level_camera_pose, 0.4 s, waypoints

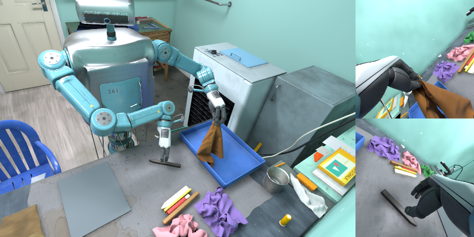R 9 743 620, 0 99 -10, -2 -10 -99, 36, tips 15 22 124, 21 72 125, 4 72 125. L 228 570 682, 17 91 -37, -37 41 83, 0, tips 13 -41 124, 22 -51 126, 4 -53 124. Base. Camera 814, 6 64 77, 100 -9 0
R502686405500599490498490401036t500500500i500500500m500500500 L557642421517591463463541583000t500500500i500500500m500500500 B500500500

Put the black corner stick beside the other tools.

R502689405500599490498490401036 L557645421517591463463541583000t505473487i496521490m501504497
